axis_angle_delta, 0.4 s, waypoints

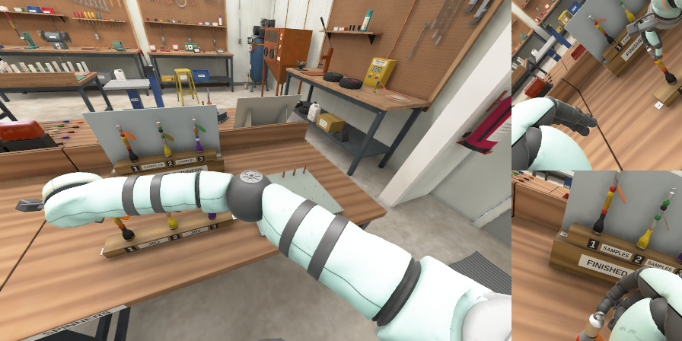R 546 223 159, 12 39 -91, 95 -31 0, 17, tips 14 18 91, 14 60 92, 6 36 59. L 307 402 318, 0 0 -100, -100 0 0, 81, tips 13 10 103, 18 -89 104, 3 -90 105. Base. Head -20 32. Camera 153 -28 549, 72 -30 -63, -34 -94 5

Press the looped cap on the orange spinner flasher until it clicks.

right position: 0.0 0.0 0.4; gripper: 1.7; thumb: 0.0 0.0 0.1; index: 0.0 0.1 0.0; middle: 0.0 0.0 0.3
left position: 0.0 0.0 0.0; rotation: 0.74 -0.67 0.05 0.1
base: 0.0 0.0 0.0
